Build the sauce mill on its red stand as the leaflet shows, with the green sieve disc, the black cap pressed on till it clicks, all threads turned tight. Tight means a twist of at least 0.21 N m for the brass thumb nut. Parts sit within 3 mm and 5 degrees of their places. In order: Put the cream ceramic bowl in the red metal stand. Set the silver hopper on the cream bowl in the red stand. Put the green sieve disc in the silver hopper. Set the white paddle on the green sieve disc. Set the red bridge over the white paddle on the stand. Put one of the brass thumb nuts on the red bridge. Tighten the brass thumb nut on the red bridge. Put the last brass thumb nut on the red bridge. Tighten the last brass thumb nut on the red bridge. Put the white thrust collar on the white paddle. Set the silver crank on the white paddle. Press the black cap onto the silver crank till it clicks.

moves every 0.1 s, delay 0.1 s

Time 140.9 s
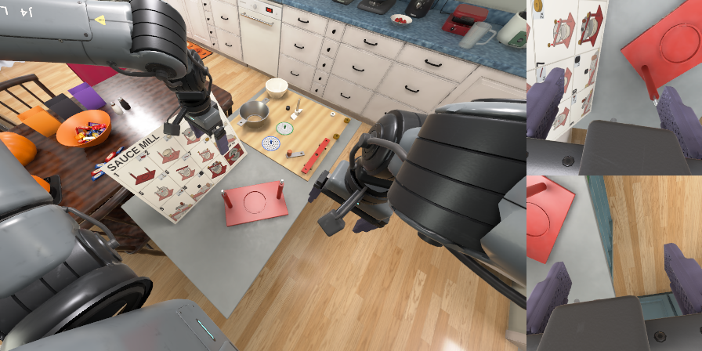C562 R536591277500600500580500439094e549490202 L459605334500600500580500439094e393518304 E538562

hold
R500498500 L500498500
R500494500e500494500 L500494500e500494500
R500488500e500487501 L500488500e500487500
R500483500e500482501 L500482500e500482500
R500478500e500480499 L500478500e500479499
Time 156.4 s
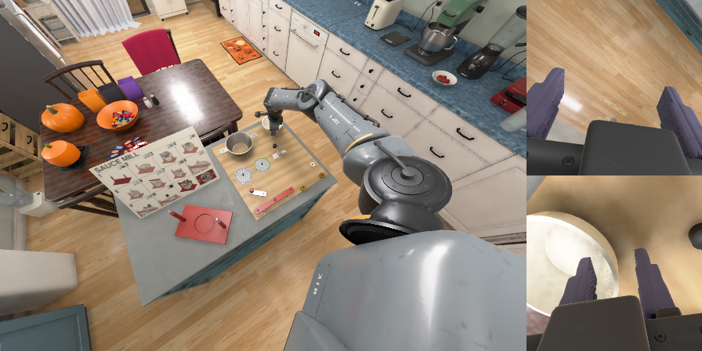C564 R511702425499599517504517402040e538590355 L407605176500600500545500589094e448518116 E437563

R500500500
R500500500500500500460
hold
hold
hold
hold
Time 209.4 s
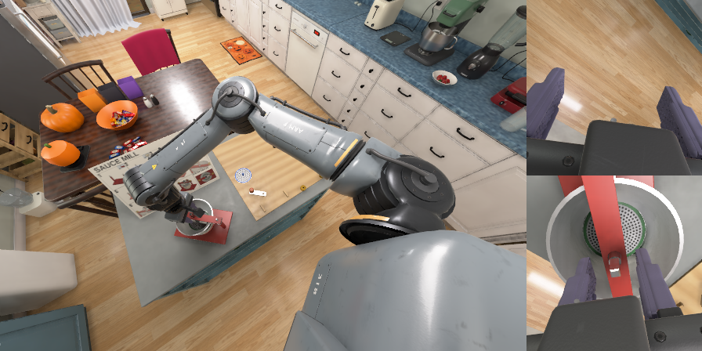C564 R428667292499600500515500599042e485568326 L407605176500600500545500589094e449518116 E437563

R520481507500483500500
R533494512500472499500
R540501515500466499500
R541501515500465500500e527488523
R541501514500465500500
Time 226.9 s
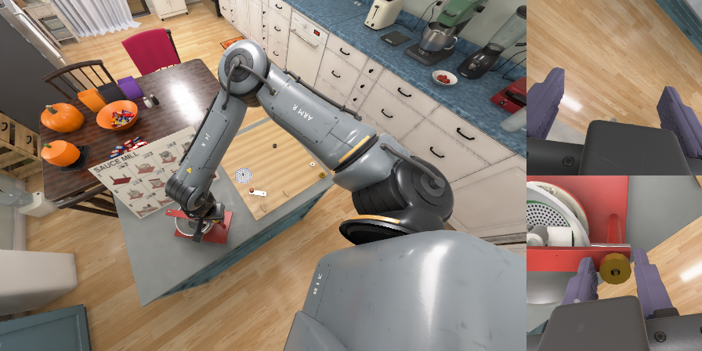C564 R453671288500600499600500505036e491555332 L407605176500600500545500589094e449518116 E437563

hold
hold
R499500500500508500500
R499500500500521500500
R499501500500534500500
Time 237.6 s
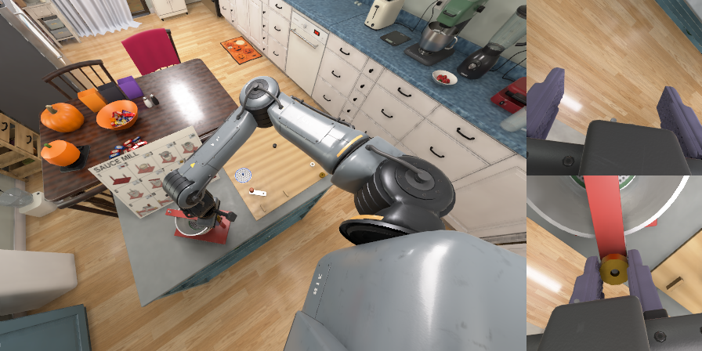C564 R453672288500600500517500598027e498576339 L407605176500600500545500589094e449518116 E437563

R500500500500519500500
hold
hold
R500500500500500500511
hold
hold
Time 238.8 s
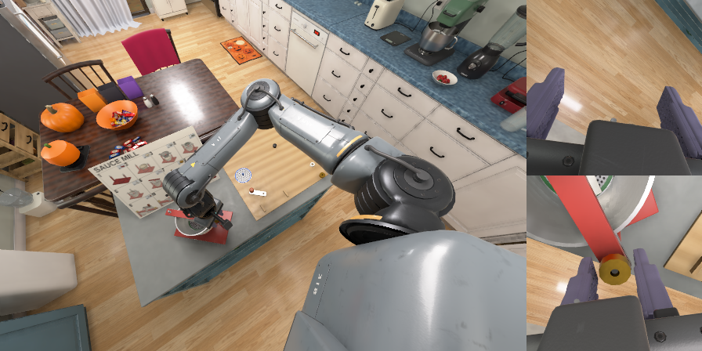C564 R453672288500600500539500592038e498578339 L407605176500600500545500589094e449518116 E437563

R500500500500458500500
R500500500500450500500e496489498
R500500500500447500500
R500500500500447500500
R500500500500447500500e494487496
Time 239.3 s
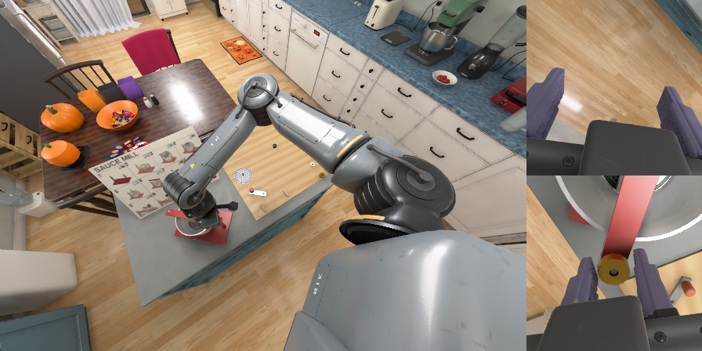C564 R453672288500600500460500592038e497574339 L407605176500600500545500589094e449518116 E437563

R500500500500446500500
R500499501500446500500
R500500500500447500500
R500500500500447500500e496487497
R500500500500446500500
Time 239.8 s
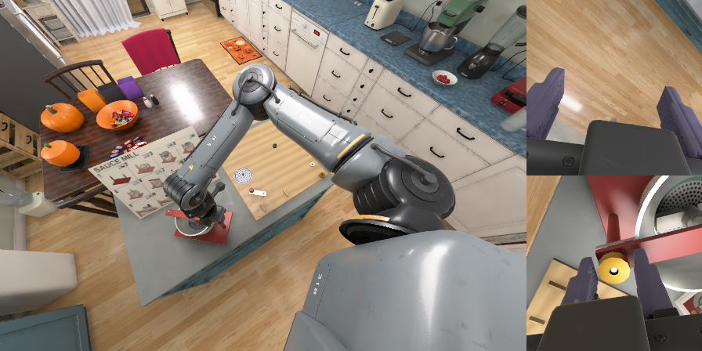C564 R453672288500600500401500513038e495568337 L407605176500600500545500589094e449518116 E437563

R500500500500446500500
R500500499500447500500e496486496
R500499500500447500500
R500500500500446500500
R500500500500446500500
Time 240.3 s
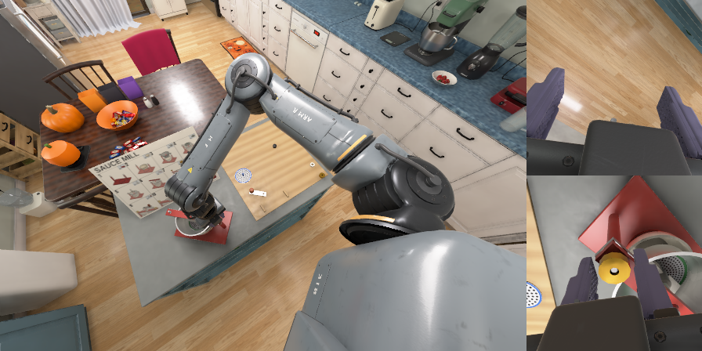C564 R453672288500600501438500422038e492561334 L407605176500600500545500589094e448518116 E437563

R500500500500447500500e499496498
R499500500500447500500e501502501
R501500500499446500500e502502502
R500499500499446500500
R500500500500447500500e499500499
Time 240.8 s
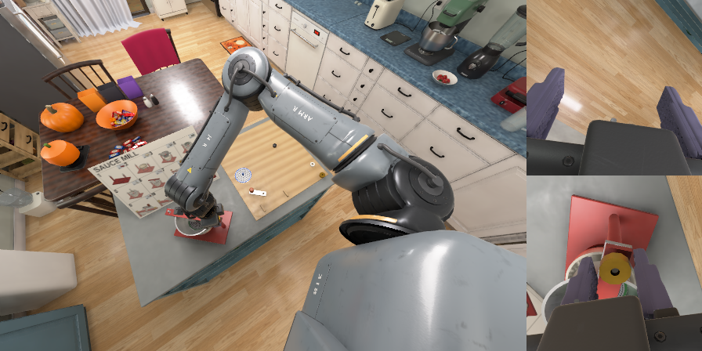C564 R453672288499600500536500407038e492558334 L407604176500600500545500589094e449518116 E437563

R500500500500447500500e500503500
R500500500500446500500e502503503
R500500500500446500500
R500500500500448500500
R500500500500455500500
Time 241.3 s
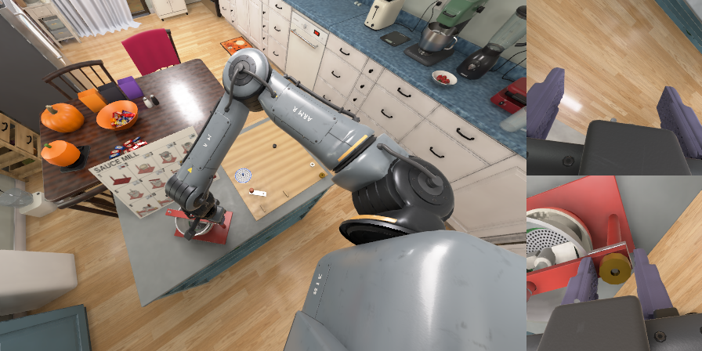C564 R453672288500600500599500483038e492559333 L407605176500600500545500589094e448518116 E437563

R500500500500464500500
R500500500500479500500
hold
hold
R500500500500500500462
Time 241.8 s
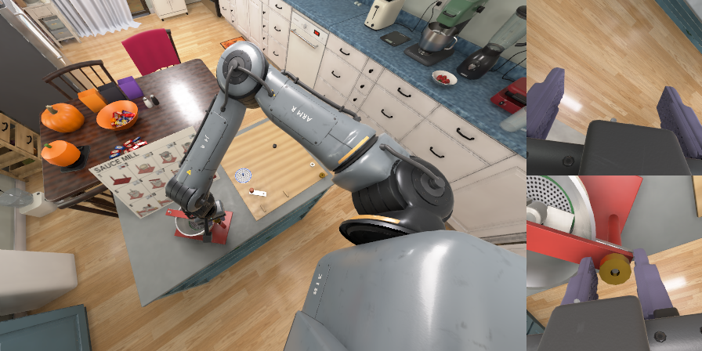C564 R453672288500600500593500536038e490555331 L407605176500600500545500589094e448518116 E437563

hold
hold
hold
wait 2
R499500500500503500500
R499500500500515500500
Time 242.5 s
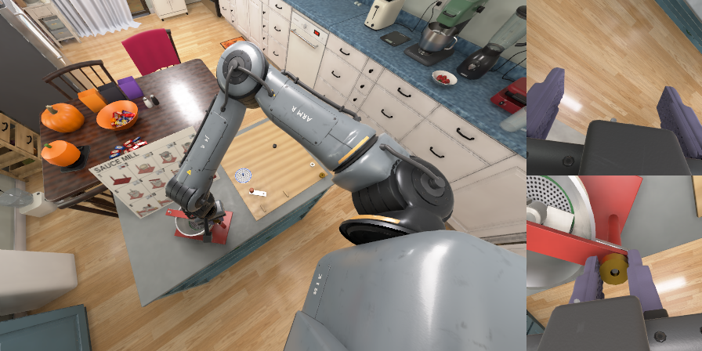C564 R453672288500600500593500536027e490555331 L407605176500600500545500589094e448518116 E437563

R499500500500530500500
R499500500500542500500
R499500500500550500500e505510507
R499500500500553500500
R499500500500553500500
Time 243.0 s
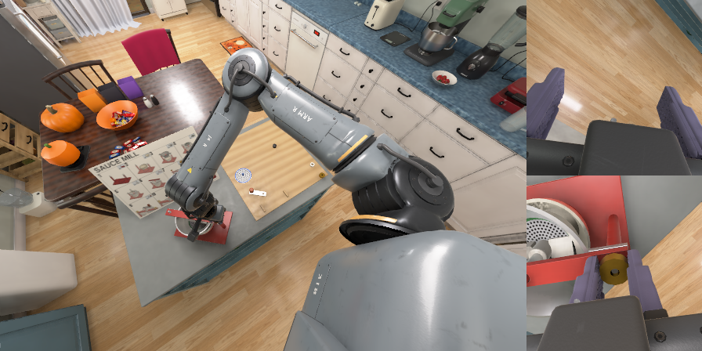C564 R453672288500600500597500475027e492559334 L407605176500600500545500589094e449518116 E437563

R499500500500554500500
R499500500500554500500
R499500500500553500500e503510504
R499500500500553500500
R499500501500554500500
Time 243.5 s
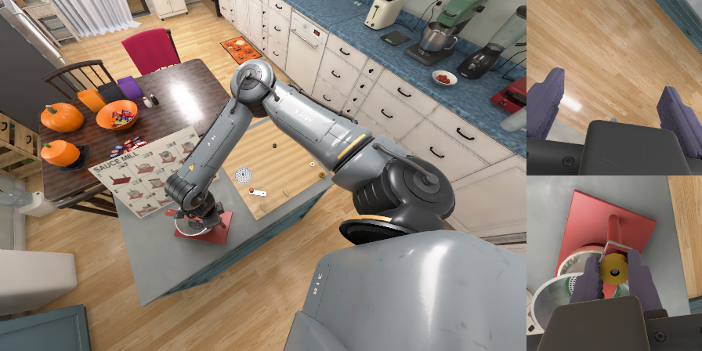C564 R453672288500600500529500404027e495566337 L407605176500600500545500589094e449518116 E437563

R499500501500554500500
R499500501500553500500e503511502
R499500501500554500500
R499500501500554500500
R499500501500553500500e501509500
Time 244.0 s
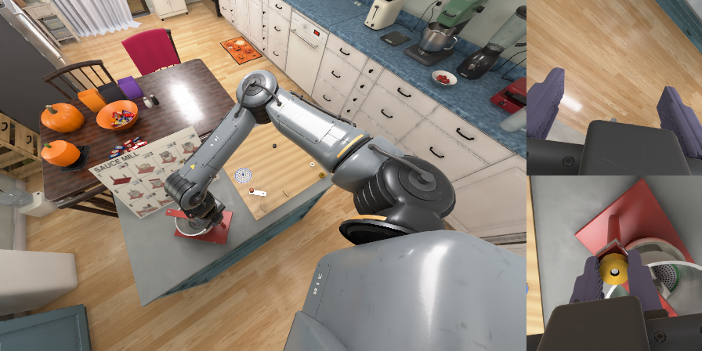C564 R453673288500600500432500426027e497573339 L407605176500600500545500589094e448518116 E437563

R499500501500554500500e498497499
R499500501500554500500
R499500501501553500500e500504499
R499500501501553500500e498498498
R499500501500554500500e499499499
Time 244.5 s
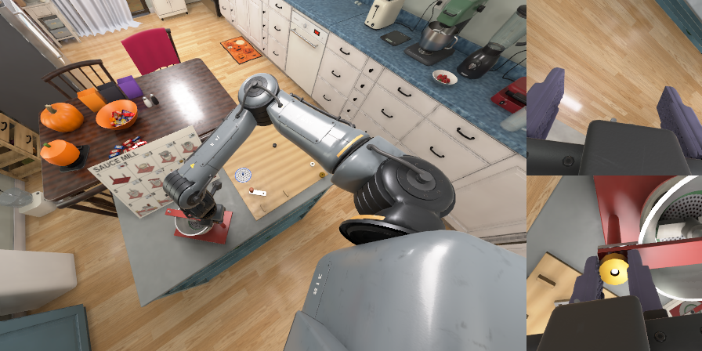C564 R453672288500600500402500520027e497575339 L407605176500600500545500589094e449518116 E437563

R499500501500554500500e498498499
R500500501500554500500e498496499
R500500501500554500500
R500500501500553500500e501504500
R500500501500552500500e499499499
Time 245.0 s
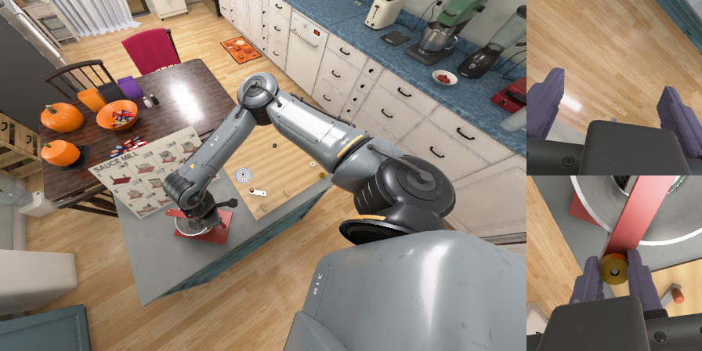C564 R453672288500600500467500595027e497575339 L407604176500600500545500589094e449518116 E437563

R500500501500546500500
R500500500500536500500
R500500500500520500500
hold
R500500500500501500500
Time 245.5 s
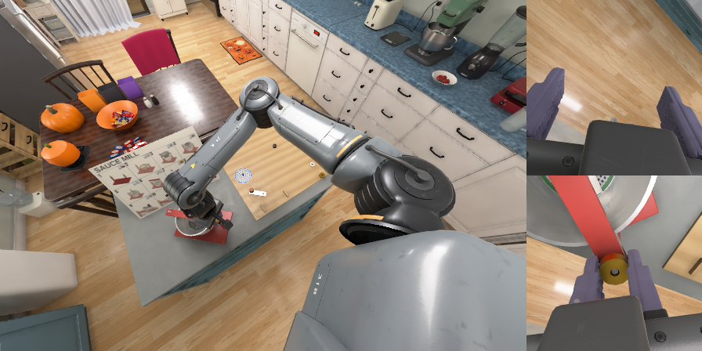C564 R453673288500600500540500592027e498577339 L407605176500600500545500589094e448518116 E437563

hold
hold
R500500500500500500511
hold
hold
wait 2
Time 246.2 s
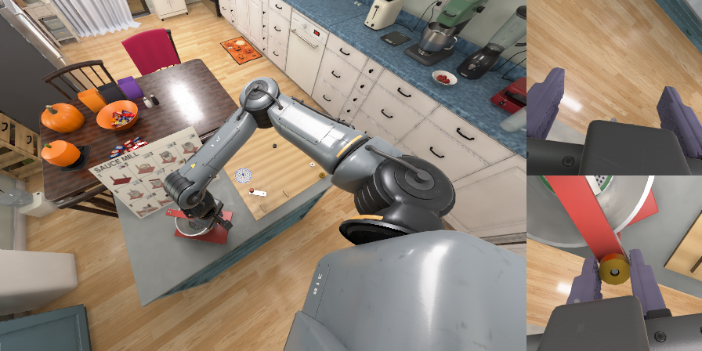C564 R453673288500600500540500591037e498577339 L407605176500600500545500589094e449518116 E437563

hold
R500500500500497500500
R500500500500486500500e498495499
R500500500500473500500
R500500501500461499500
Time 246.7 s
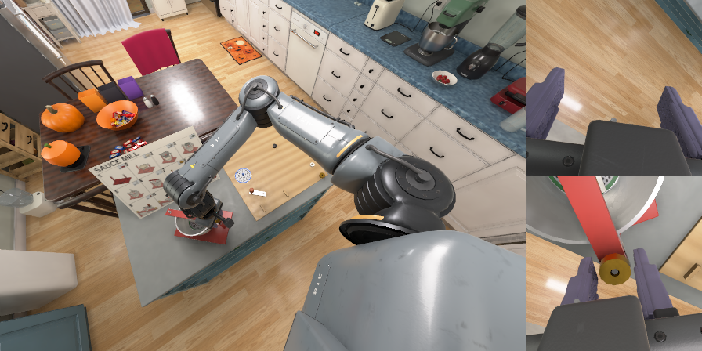C564 R453673288500600500526500597038e497576339 L407605176500600500545500589094e448518116 E437563

R500500500500454500500e495489497
R499500500500451500500
R500500500500450500500
R500500500500451500500e496490497
R500500500500451500500
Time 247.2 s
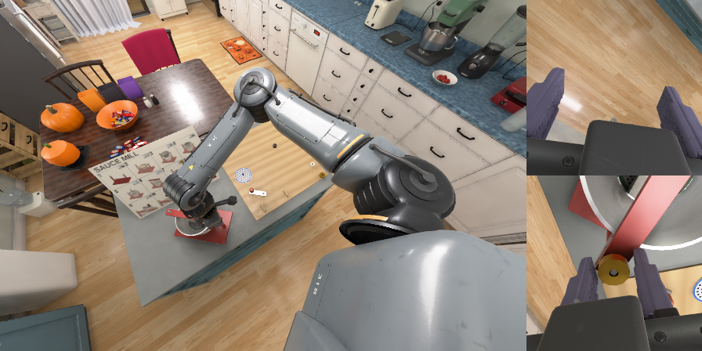C564 R453672288500600501441500580038e496571338 L407604176500600500545500589094e449518116 E437563

R500500500500450500500e496488497
R500500500500450500500
R500500500500450500500
R500500500500451500500e495487494
R500500500500451500500
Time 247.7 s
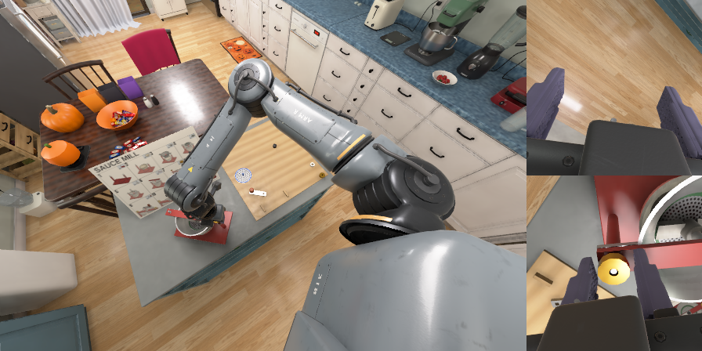C564 R453673288500600501400500498038e493565336 L407605176500600500545500589094e449518116 E437563

R500499500500450500500
R500499500500450500500
R500500500500451500500e500496500
R500500500500451500500
R500500500500451500500e500499500
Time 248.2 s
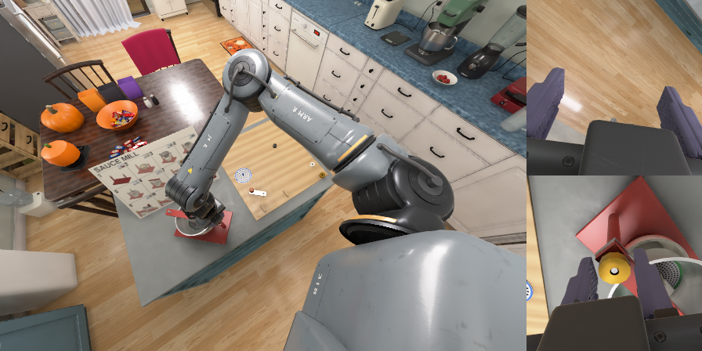C564 R453673288499600500444500417038e492559334 L407605176500600500545500589094e449518116 E437563

R499500500500450500500e500501500
R500501500500450499500e501503502
R500500500500451500500
R500500500500451500500e500498500
R500499500500450500500e501503501
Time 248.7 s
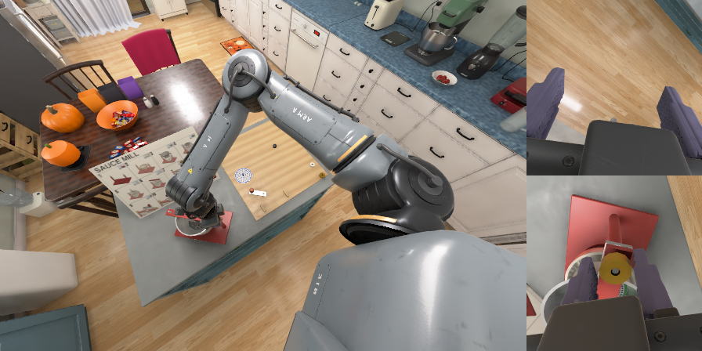C564 R453673288499600500535500406038e492559333 L407605176500600500545500589094e448518116 E437563

R500500500499451500500
R500500500500458500500e500500500
R500500500500467500500e500503500
R501500500500481500500
hold
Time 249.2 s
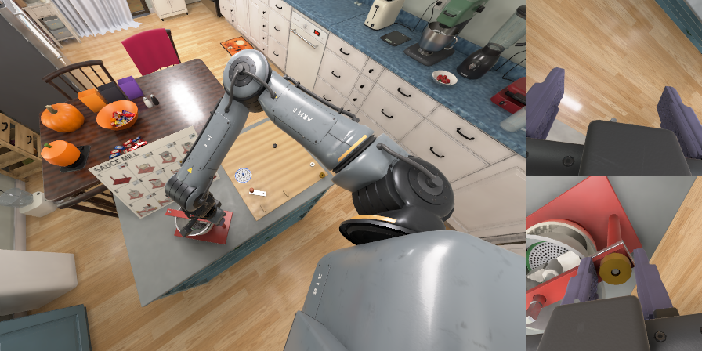C564 R453673288500600500591500458038e492560334 L407605176500600500545500589094e449518116 E437563

hold
R500500500500500500462
hold
hold
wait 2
R499500500
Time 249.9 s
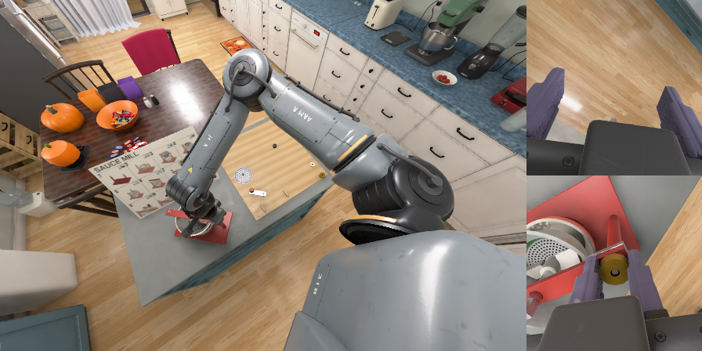C564 R453672288500600500592500460027e492559334 L407605176500600500545500589094e449518116 E437563

R499500500500502500500
R499500500500514500500
R499500500500528500500
R499500500500539500500
R499500500500547500500
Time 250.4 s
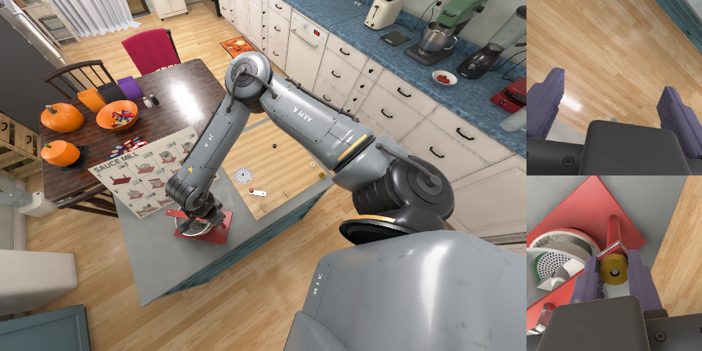C564 R453672288500600500576500435027e493561335 L407605176500600500545500589094e448518116 E437563

R499500500500550500500
R499500500500550500500
R499500500500550500500
R499500500500551500500
R498500501500551500500e501509501
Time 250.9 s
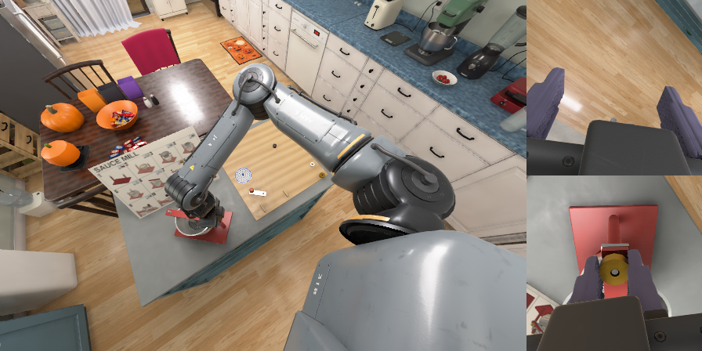C564 R453673288500600500492500400027e495568337 L407605176500600500545500589094e449518116 E437563

R498500501500550500500
R499500501500549500500
R499500501500550500500
R499500501500550500500
R499500501500550500500e499500499
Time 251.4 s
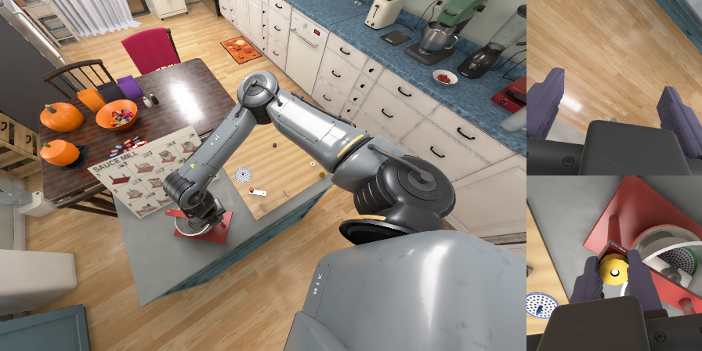C564 R453672288500600500413500450027e497573339 L407604176500600500545500589094e449517116 E437563

R499500501500550500500e498496498
R499501501501550500500
R499501501501550500500e499501499
R499501501500550500500e498496499
R500501501500550500500
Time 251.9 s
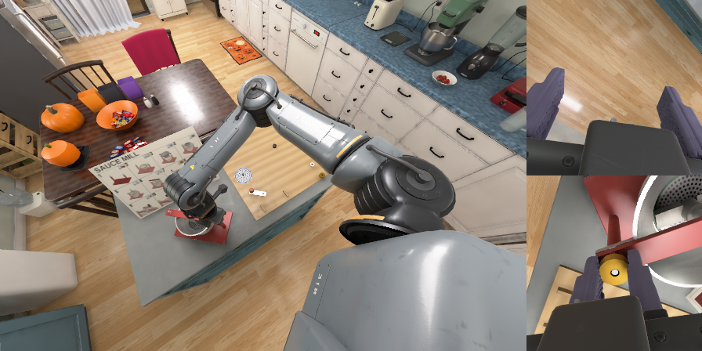C564 R453673288500600500410500543027e497575338 L407605176500600500545500589094e448518116 E437563

R500501501500550500500e500501500
R500501501500550500500e498496499
R500501501500549500500
R500501501500543500500
R500501501500534500500
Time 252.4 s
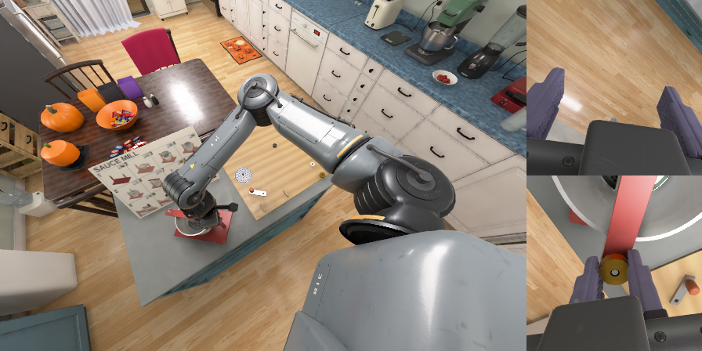C564 R453672288500600500481500598027e497575339 L407604176500600500545500589094e449518116 E437563

R500500501500520500500
hold
hold
R500500500500501500517
hold
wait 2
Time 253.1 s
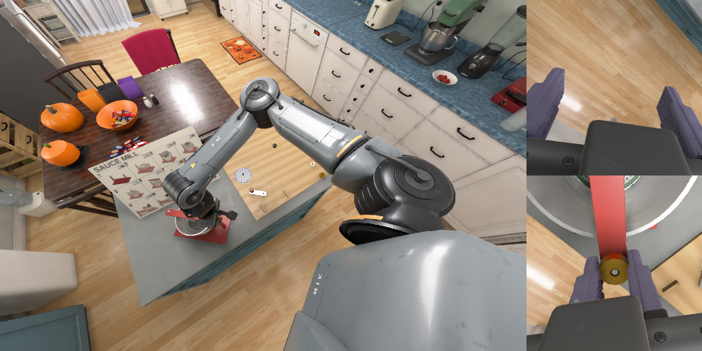C564 R453672288500600500504500600027e498577339 L407604176500600500545500589094e449518116 E437563

hold
hold
hold
hold
R500495500e498493499
R500489501e498485500
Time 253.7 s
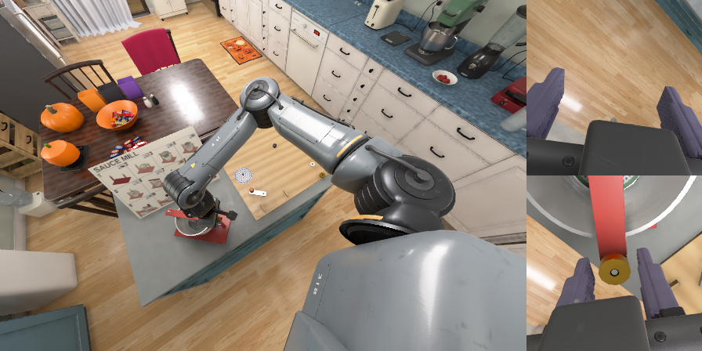C564 R453672288500600500505500600044e498577339 L407604176500600500545500589094e449518116 E437563

R501480502500499500500e498476501
R507475504500495500512e502473505
R521486512500484500500e516480514
R536503520500472500500
R545511523500466499500
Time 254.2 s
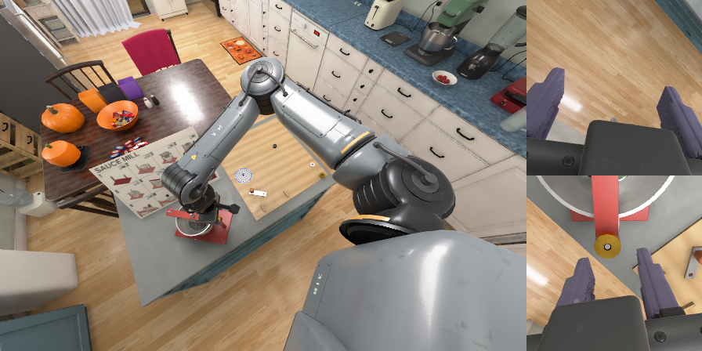C564 R457664291500600500493500600044e501567342 L407605176500600500545500589094e449518116 E437563

R545511523500465500500
R544511524500465500500
R545511524500465499500
R544510524500465500500e546500518
R545511524500465500500e549499515
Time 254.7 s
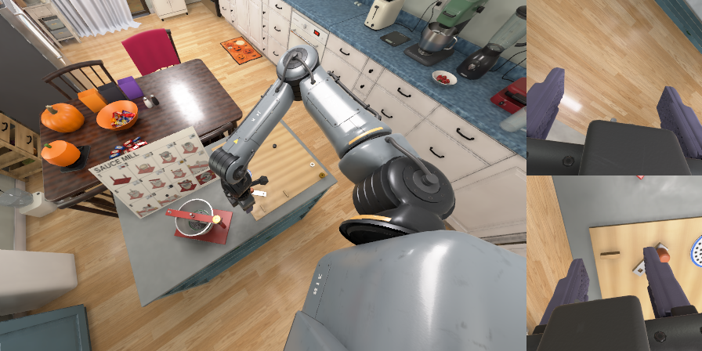C564 R482670304500600500433500574056e523567354 L407605176500600500545500589094e448518116 E437563

R545511524500465500500e557507512
R544511523500464500500e564514508
R546511523500464499500e567514503
R544510524500465500500
R544511525500465500500
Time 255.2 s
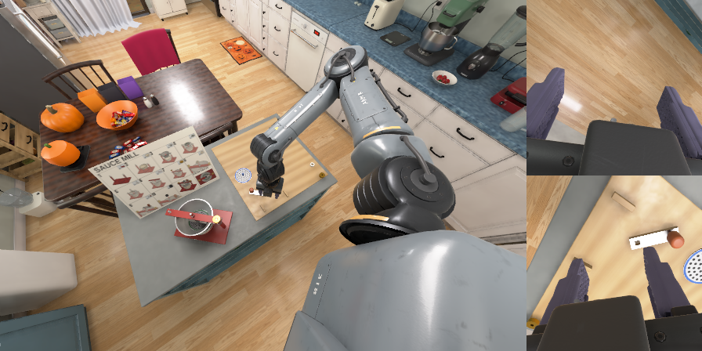C564 R507676318500600500401500515056e556572360 L407605176500600500545500589094e449518116 E437563

R545511524500464500500
R545511524500464500500
R545511524500465500500
R544511524500464500500
R544511524500464501500
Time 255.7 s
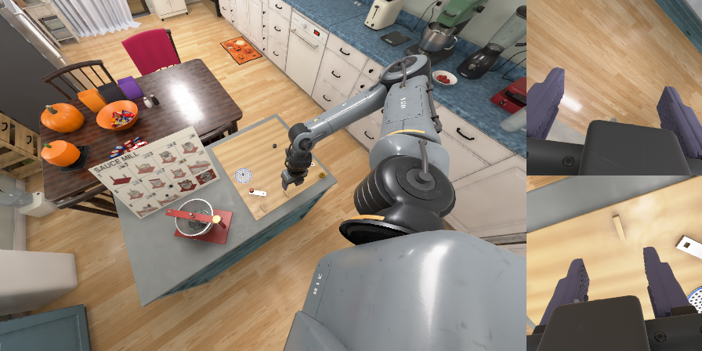C564 R532682331500600500413500450056e590571351 L407605176500600500545500589094e449518116 E437563

R545511524500464501500
R545511524500464500500
R544510524500464500500
R544510524500465500500
R544510524500466500500
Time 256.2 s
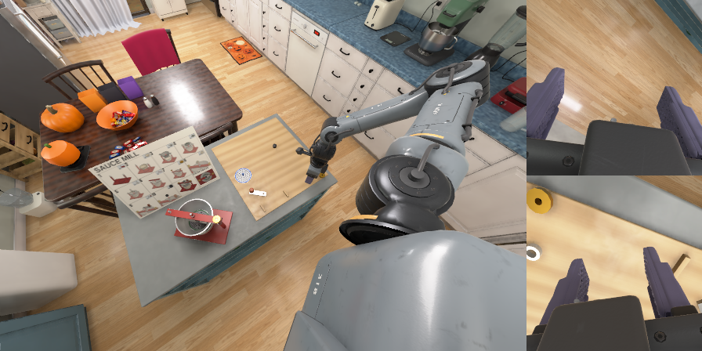C564 R556688345500600499465499406056e610566339 L407605176500600500545500589094e449518116 E437563

R540511522500467501500e510493490
R530515517501475501500
R520518511501484500500
R509516505500492499500
R503512501
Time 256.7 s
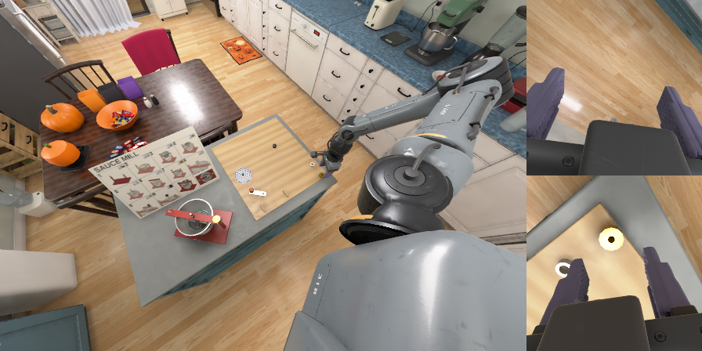C564 R575696356500600500516500401056e612564336 L407605176500600500545500589094e449518116 E437563

R500506500500500500500
hold
R500500500
hold
R500501500e496498503
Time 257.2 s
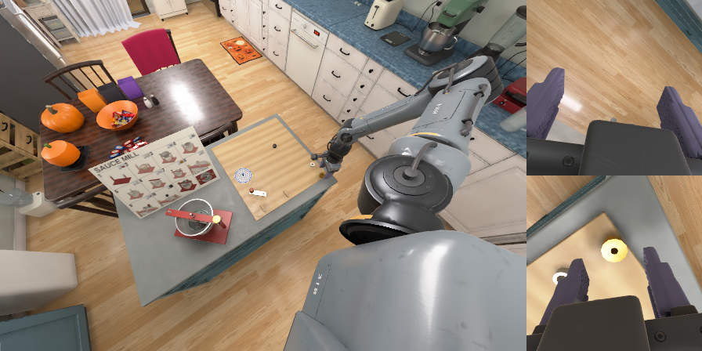C564 R576699356500600499518499402056e610565338 L407605176500600500545500589094e449518116 E437563

R500504500501499500500e492499507
R500509500501498500500e492501507
R500516500500498500500e484505513
R501520500500498500500e479507516
R500517500e482507513
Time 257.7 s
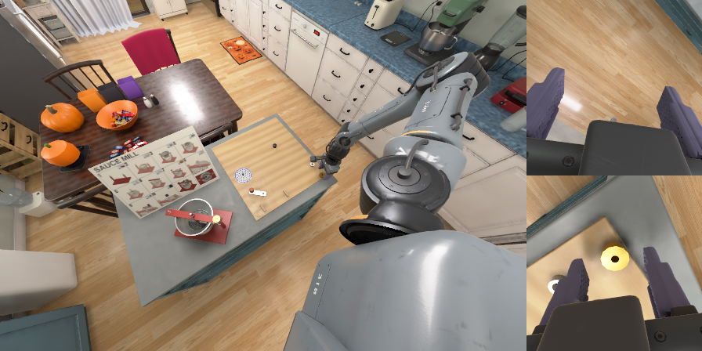C564 R576704356500600500520500402056e605565342 L407605176500600500545500589094e449518116 E437563

R500512499e488506509
R500506500
hold
hold
R499500500500500500460
R500500500500500500460
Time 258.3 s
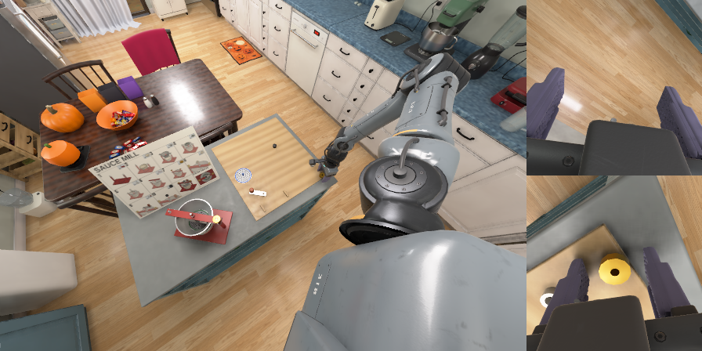C564 R576709356500600500521500402056e599568347 L407605176500600500545500589094e449518116 E437563

R500500500500500500460
hold
hold
R500500500500500500460
R500500500500500500470
hold
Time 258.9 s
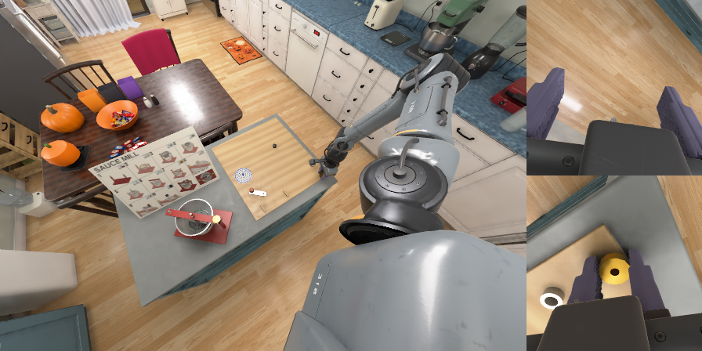C564 R576709356500600500521500402029e599568347 L407605176500600500545500589094e449518116 E437563

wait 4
R500495500
R499488500
R498479499500499500500e511486491
R493473498e514483489
R478476493500496500500e507490494
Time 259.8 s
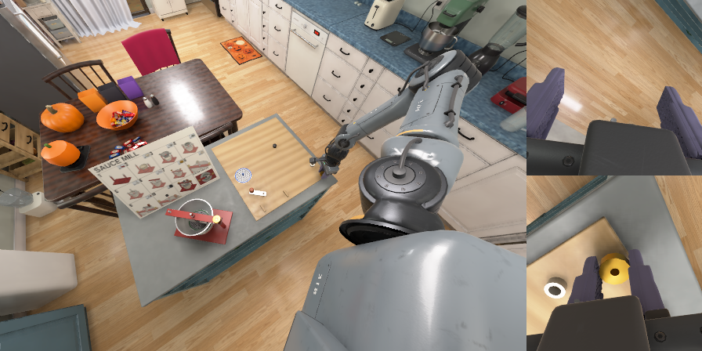C564 R575704356500600500521500402029e602564344 L407605176500600500545500589094e449518116 E437563

R460483486500494500500e496500503
R451487483500493500500e490508508
R450488484500492500500
R451488483499492500500
R451487483499492500500
